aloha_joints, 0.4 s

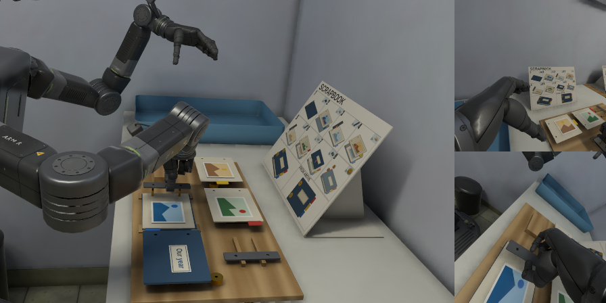R joints 93 43 -80 101 109 -66 -36, 468 -86 44, -3 1 -100, -1 100 1, 10, tips 17 29 107, 18 64 108, 7 45 65, -10 43 57, -21 41 52. L joints 65 42 3 101 76 -88 39, 548 282 292, 21 -72 -66, -96 -3 -28, 96, tips 15 12 123, 21 -106 124, 4 -106 125, -13 -107 122, -28 -104 102. Torso joints 182. Base. Camera 405 -1064 521, 18 92 -36, 98 -16 10
[1.134, 0.741, 0.048, 1.763, 1.330, -1.530, 0.676, 1.00, 0.015, 0.012, 0.123, 0.021, -0.106, 0.124, 0.004, -0.106, 0.125, -0.013, -0.107, 0.122, -0.028, -0.104, 0.102, 1.616, 0.758, -1.389, 1.764, 1.904, -1.157, -0.636, 0.10, 0.017, 0.029, 0.107, 0.018, 0.064, 0.108, 0.007, 0.045, 0.065, -0.010, 0.043, 0.057, -0.021, 0.041, 0.052, 0.182, 0.000, 0.000, 0.000]

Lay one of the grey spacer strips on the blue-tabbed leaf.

[1.134, 0.741, 0.048, 1.763, 1.330, -1.530, 0.676, 1.00, 0.015, 0.012, 0.123, 0.021, -0.106, 0.124, 0.004, -0.106, 0.125, -0.013, -0.107, 0.122, -0.028, -0.104, 0.102, 1.607, 0.747, -1.394, 1.764, 1.890, -1.145, -0.629, 0.00, 0.017, 0.032, 0.106, 0.019, 0.059, 0.106, 0.007, 0.044, 0.065, -0.010, 0.043, 0.057, -0.021, 0.041, 0.052, 0.182, 0.000, 0.000, 0.000]
